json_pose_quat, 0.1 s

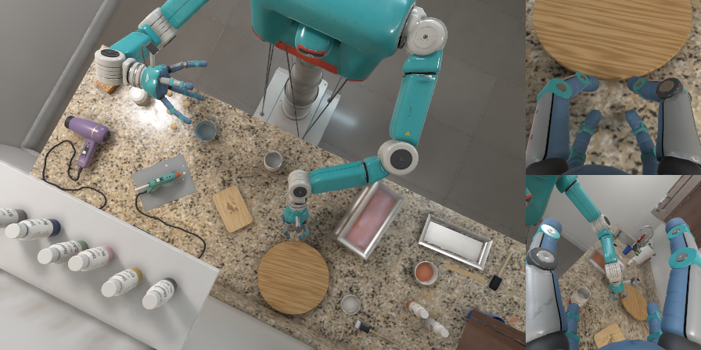R 438 -190 399, -17 98 -7, 97 16 -16, 126, tips 0 -73 123, 73 0 123, 0 72 123, -73 0 123. L 645 218 47, 64 29 -71, 75 -44 50, 45, tips 0 29 123, 29 0 123, 0 -29 123, -29 0 123. Camera 624 88 1173, -10 -5 -99, -44 90 0
{"right": {"position": [0.438, -0.190, 0.399], "rotation": [0.556, -0.514, -0.520, -0.395], "gripper": 0.126, "thumb": [0.000, -0.073, 0.123], "index": [0.073, 0.000, 0.123], "middle": [0.000, 0.072, 0.123], "ring": [-0.073, 0.000, 0.123]}, "left": {"position": [0.645, 0.218, 0.047], "rotation": [0.067, 0.759, 0.527, 0.376], "gripper": 0.045, "thumb": [0.000, 0.029, 0.123], "index": [0.029, 0.000, 0.123], "middle": [0.000, -0.029, 0.123], "ring": [-0.029, 0.000, 0.123]}}

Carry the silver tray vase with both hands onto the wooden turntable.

{"left": {"position": [0.651, 0.220, 0.041], "thumb": [0.000, 0.030, 0.123], "index": [0.030, 0.000, 0.123], "middle": [0.000, -0.030, 0.123], "ring": [-0.030, 0.000, 0.123]}}
